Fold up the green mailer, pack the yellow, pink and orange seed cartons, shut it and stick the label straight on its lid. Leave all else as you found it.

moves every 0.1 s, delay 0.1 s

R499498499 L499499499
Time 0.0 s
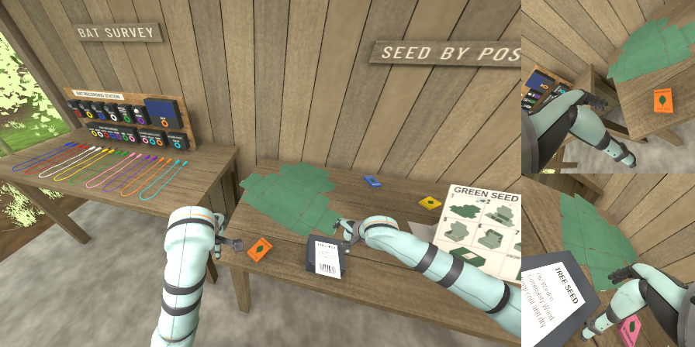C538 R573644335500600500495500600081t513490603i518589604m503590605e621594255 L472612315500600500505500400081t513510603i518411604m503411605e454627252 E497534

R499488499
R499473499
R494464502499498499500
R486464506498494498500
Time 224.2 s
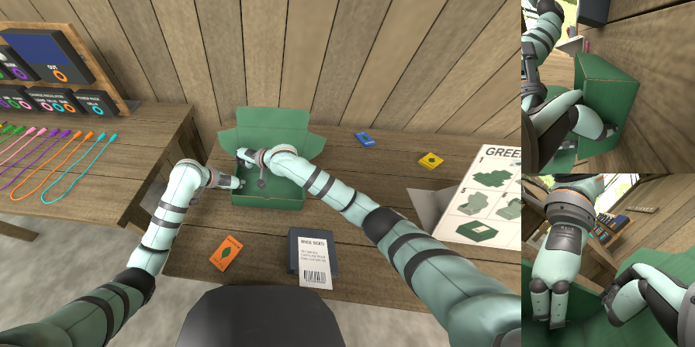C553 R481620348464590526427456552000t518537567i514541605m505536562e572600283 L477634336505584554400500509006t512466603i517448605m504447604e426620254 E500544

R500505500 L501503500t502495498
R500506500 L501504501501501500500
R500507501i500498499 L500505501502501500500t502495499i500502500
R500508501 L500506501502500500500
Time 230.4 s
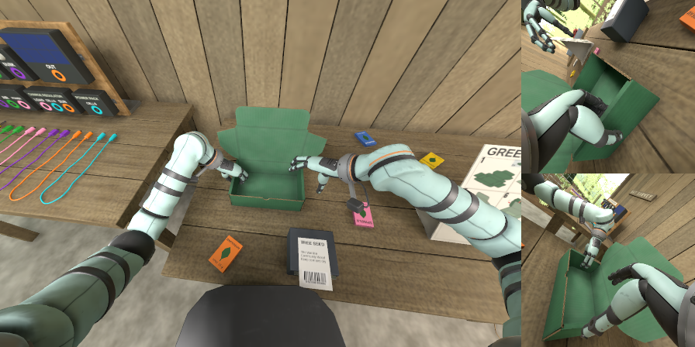C553 R531599316481597517426474562081t512491604i517589604m503588605e618584260 L478629336502598517400500510024t512479605i518442606m504442605e425609272 E500544

hold
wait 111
R516502492498491495500t500505501i500495501m500494500e511488491 L500486499t500505500i500496500m500496501
R532506484496481491500e521475483 L500474499t500510500i500490500m500490501
R538507482495477490500t500505501i500495501e521473482 L500471499t500515500i500485500m500485501
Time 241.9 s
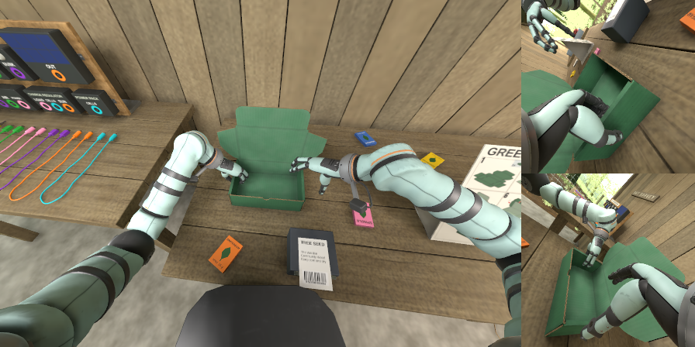C553 R536600314484598513419480555081t513492604i517587605m503587605e623579256 L478625336502598517400500509028t512481605i518440606m504441605e424607274 E500544

R538508483495477490500 L500471499t501518500i500483500m500482500
R537507483495477490500 L499471499t501518499i500483499m500482499
R534507483495478490500 L499473499m500488499
R520503489496487493500 L499483499t500507500
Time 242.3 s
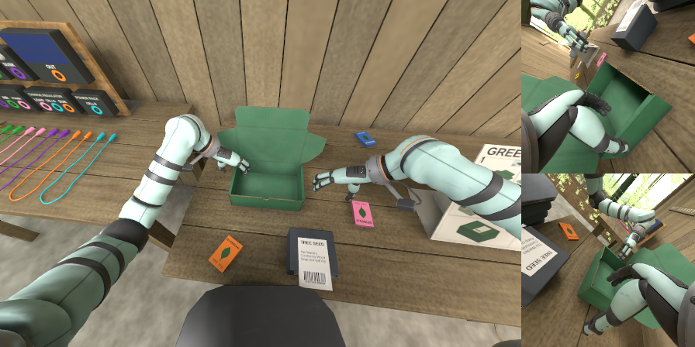C553 R553604306496600503403496525076t513495604i517584605m503583605e629569250 L478613336502598518400500509067t513500605i518420606m504420606e420601279 E500544

R507500496 L499494499
R501499499500499499500 Li500499500
hold
R499498498500500500500 L499498499
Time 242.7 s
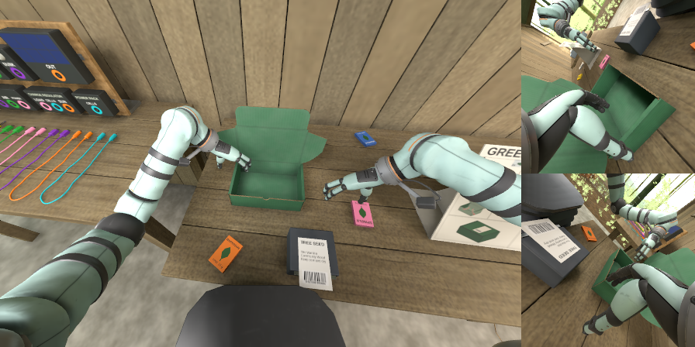C553 R557605304500600500402500517076t513495604i517584605m503583605e629568250 L478610336502598517400500510076t513505605i518417605m504417605e420600279 E500544

hold
L494496499499498498500
L482490497498493492500
L466479494498488484500e466502480
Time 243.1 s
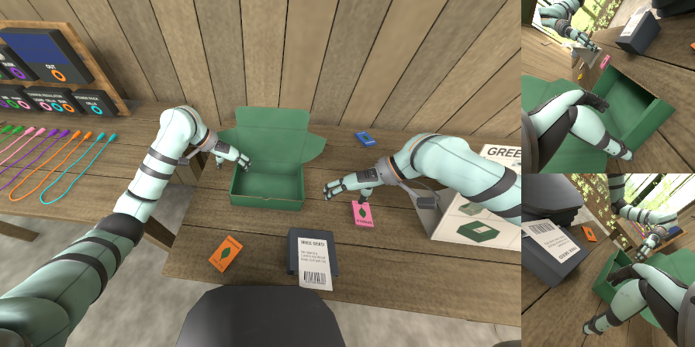C553 R556605304500600500402500517076t513495604i517584605m503583605e629567250 L477610336503599517400501508076t513505605i518416605m504417605e419600279 E500544

L452466488499483477500e448497469
L443452480500481474500e438491458
L444439471501482473500e435482451
L454431461501485475500e438471448
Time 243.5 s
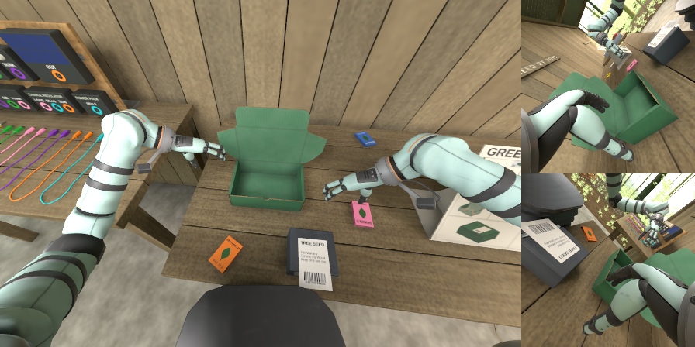C553 R557605304500600500402500517076t513495604i517584605m503583605e630568249 L456592329533592521409537481076t513505605i518416605m504417605e391597260 E500544

L471431455501489480500e447463449
R501499500 L490438455500494484500e459458456
L503451459499498488500e471460466
L508467469498500492500e482469477
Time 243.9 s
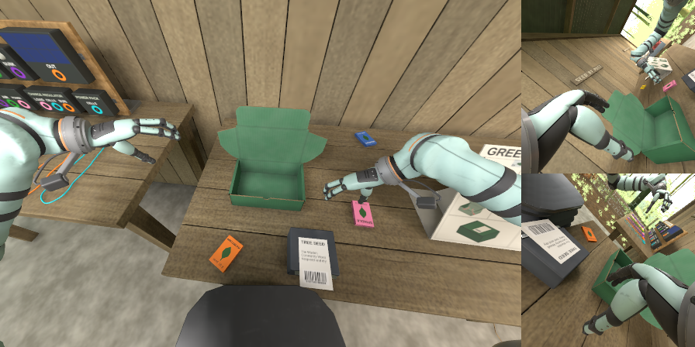C553 R557605304500600500402500517076t513495604i517584605m503583605e630568250 L446566313552581528425559470076t513505605i518416605m504417605e374584244 E500544

L507482482498501495500e491482489
L503492492e497494496
hold
hold
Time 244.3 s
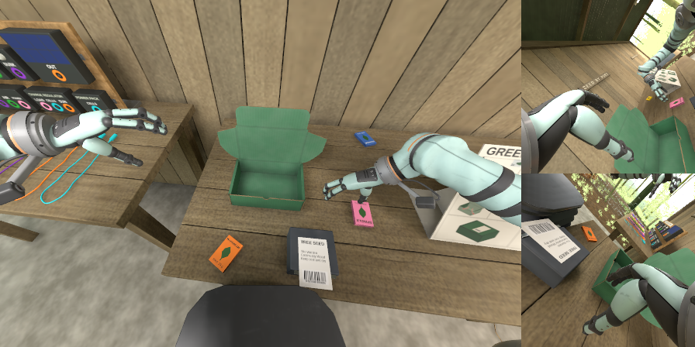C553 R557605305500600500402500517076t513495604i517584605m503583605e629568250 L449557304558577526430564468076t513505605i518416605m504417605e369574237 E500544

hold
B500500499
B498497492
B494491479
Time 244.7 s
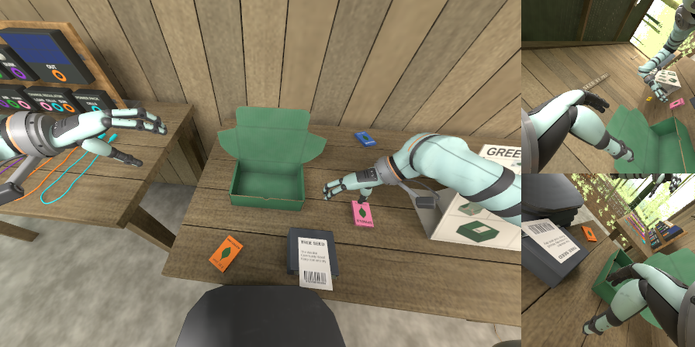C553 R557605305500600500402500517076t513495604i517584605m503583605e629568250 L449557304559577526430564469076t513505605i518416605m504417605e369574237 E500544

L503498498 B490485464
B487480451
B484476441
B482473435
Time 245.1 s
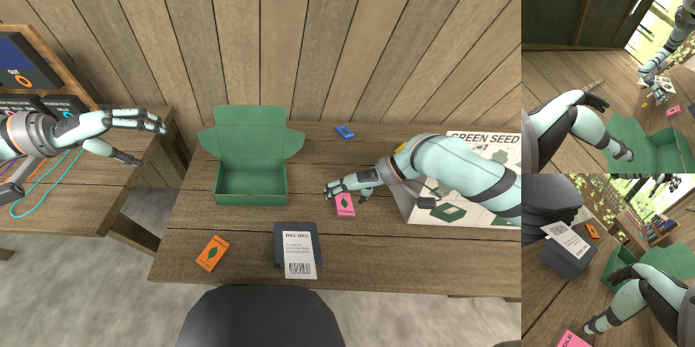C553 R557605304500600500402500517076t513495604i517584605m503583605e633568245 L449557304559577526430564469076t513505605i518416605m504417605e372574239 E500544

B481472431
B481472431
B482474435
B484476441
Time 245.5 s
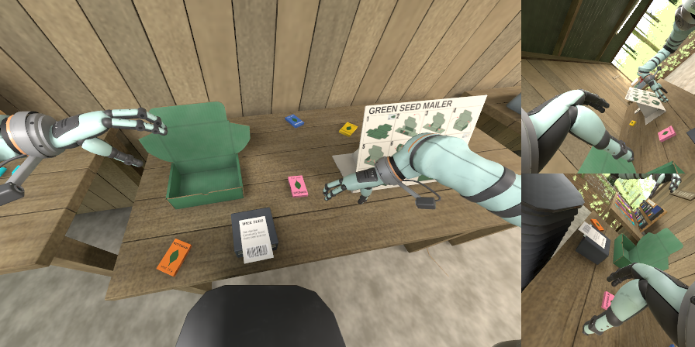C553 R556605304500600500402500517076t513495604i517584605m503583605e629568250 L449557304558577526430564469076t513505605i518416605m504417605e369574237 E500544

B487480451
B491485464
B495491479
B498496491
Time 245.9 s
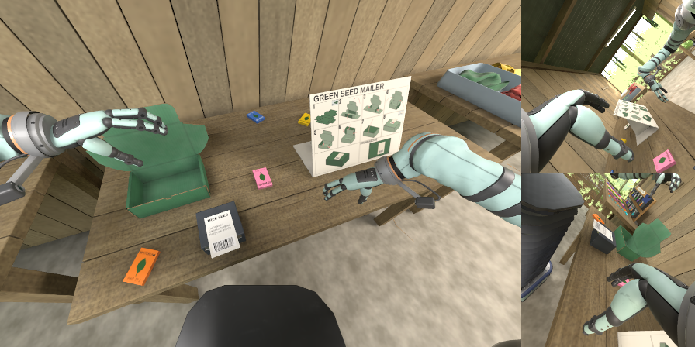C553 R556605305500600500402500517076t513495604i517584605m503583605e628568251 L449556305558577526430564469076t513505605i518416605m504417605e368575238 E500544

B502497489
B505493477
B508487462
B510483449
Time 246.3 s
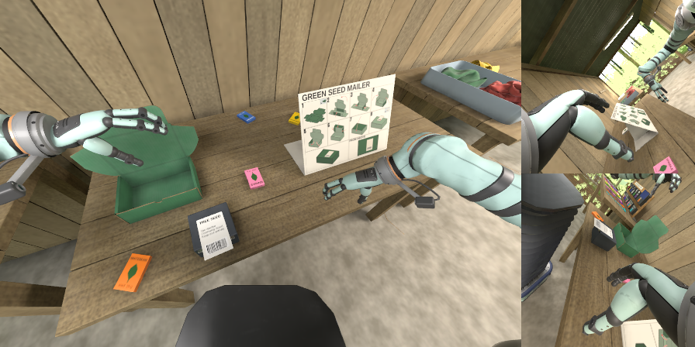C553 R557605305501600500402501517076t513495604i517584605m503583605e631568251 L449557305559576526430564469076t513505605i518416605m504417605e371575238 E500544

B512480440
B513477434
B514476431
B513477432
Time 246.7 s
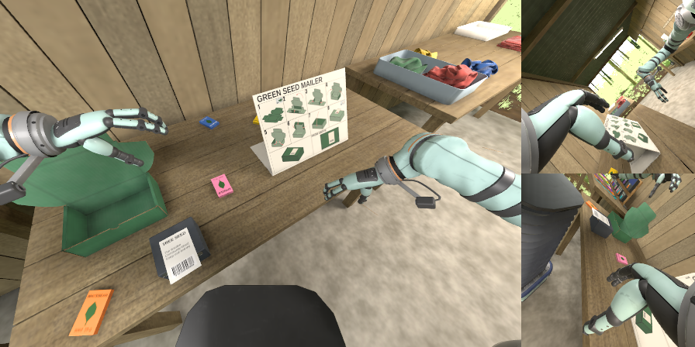C553 R557605305500600500402500517076t513495604i517584605m503583605e629568250 L449557304558577526430564469076t513505605i518416605m504417605e369574237 E500544

B512479437
B511481444
B509485455
B506489468
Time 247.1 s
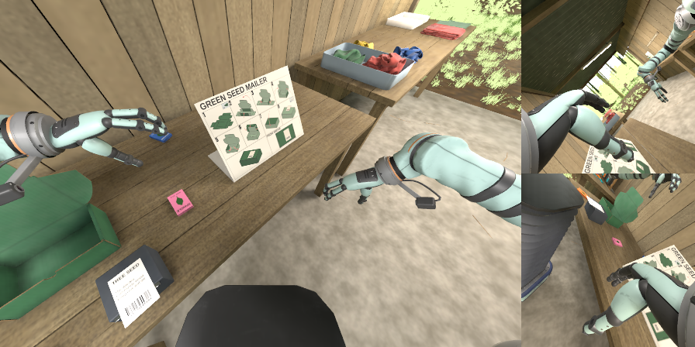C553 R556605304500600500402500517076t513495604i517584605m503583605e630568248 L449557304558577526430564469076t513505605i518416605m504417605e370574239 E500544

B503494483
B503499492
B507501486
B514502472
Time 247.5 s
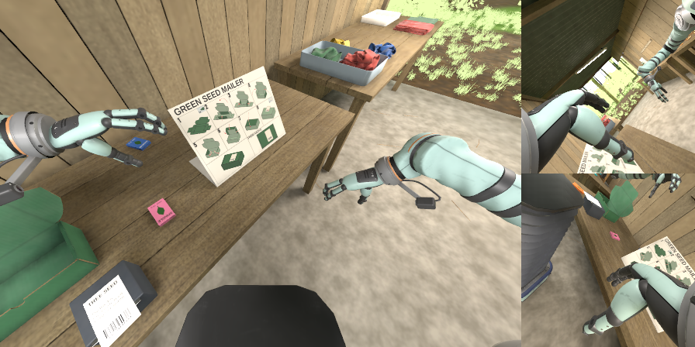C553 R556605304500600500402500517076t513495604i517584605m503583605e628568250 L449556304558577526430564469076t513505605i518416605m504417605e368575237 E500544

B521502458
B527502447
B531502438
B533503432
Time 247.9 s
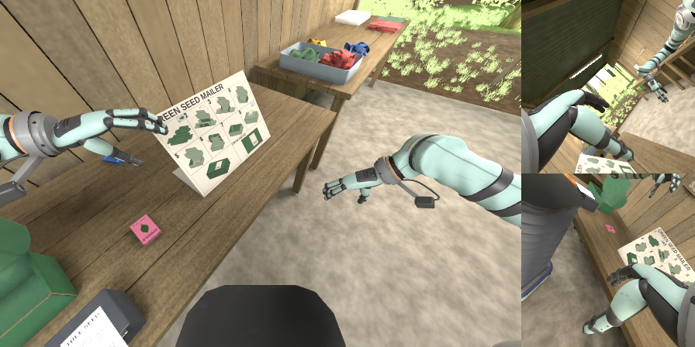C553 R557605305500600500402500517076t513495604i517584605m503583605e630568249 L449557305559577526430564469076t513505605i518416605m504417605e370575243 E500544

B533503430
B533502433
B530502439
B525502447
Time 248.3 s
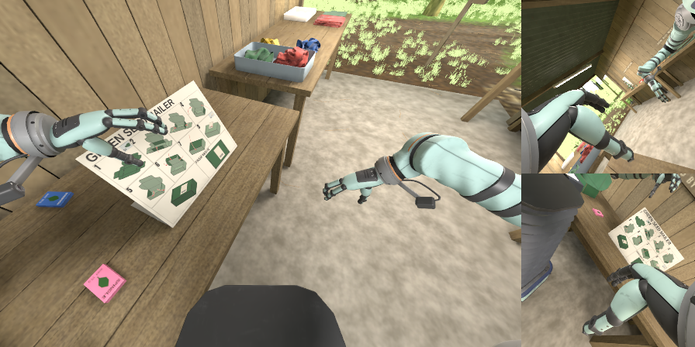C553 R557605305500600500402500517076t513495604i517584605m503583605e630568250 L449557304559577526430564469076t513505605i518416605m504417605e370574237 E500544

B520502459
B514501473
B506500487
hold
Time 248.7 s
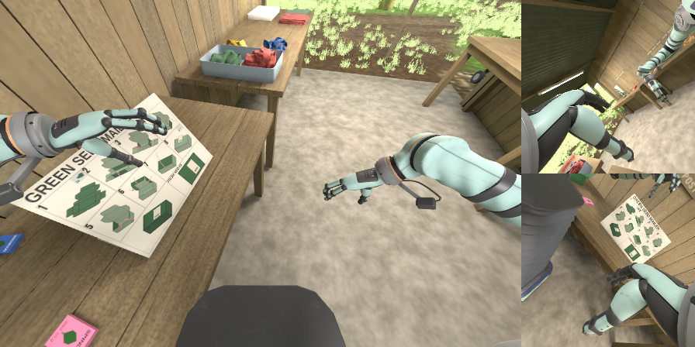C553 R556605304500600500402500517076t513495604i517584605m503583605e629567249 L449557304558577526430564469076t513505605i518416605m504417605e369574236 E500544

hold
hold
hold
hold
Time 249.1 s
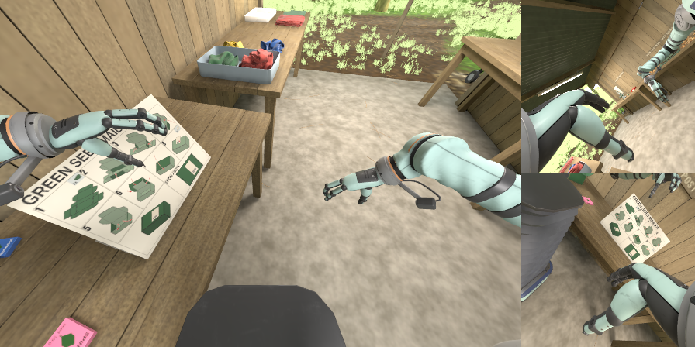C553 R557605305500600500402500517076t513495604i517584605m503583605e629568251 L449557304559577526430564469076t513505605i518416605m504417605e369575238 E500544

hold
hold
hold
E505500
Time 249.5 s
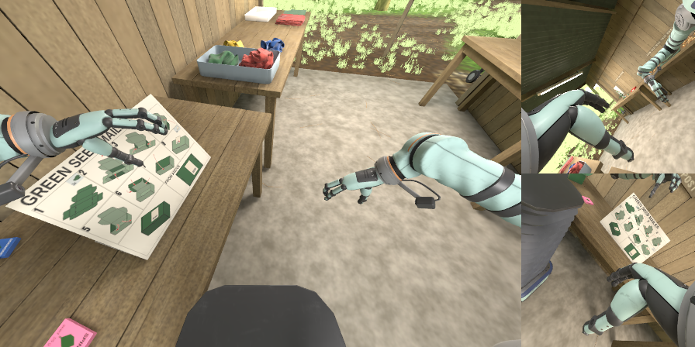C553 R557605304500600500402500517076t513495604i517584605m503583605e629568250 L449557304559577526430564469076t513505605i518416605m504417605e369574237 E500544

E526500
E557500
E589500
E609500
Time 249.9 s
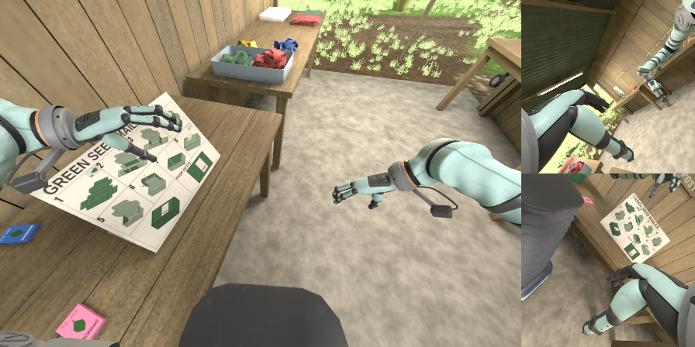C553 R567605296500600500405500531076t513495604i517584605m503583605e631568231 L461557311562577517426564479076t513505605i518416605m504417605e372574256 E508544

E613500
E599500
E569500
hold
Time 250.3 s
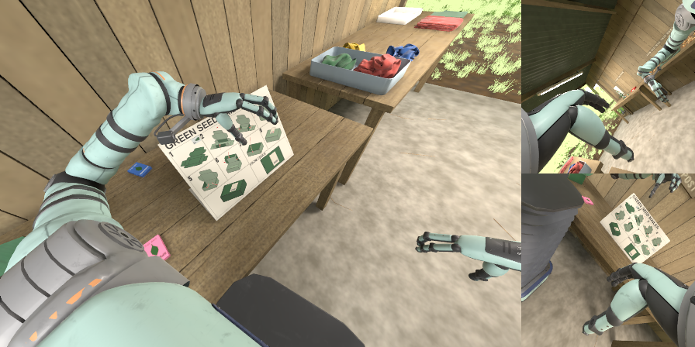C551 R591606258500600500429500570076t513495604i517584605m503583605e620568172 L503557320563577488425564514076t513505605i518416605m504417605e399575310 E535544

hold
hold
hold
hold
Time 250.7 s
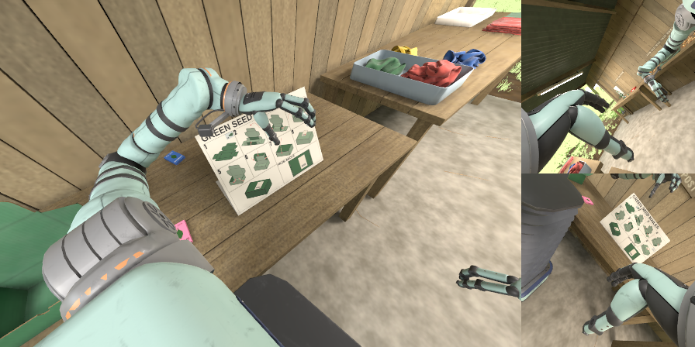C551 R594606250500600500435500576076t513495604i517584605m503583605e615569162 L511558319562577483426564521076t513505605i518416605m504417605e406575318 E540544

hold
L497499501
L484499513504499503500
L470498526508498506500
L463498532509498506500
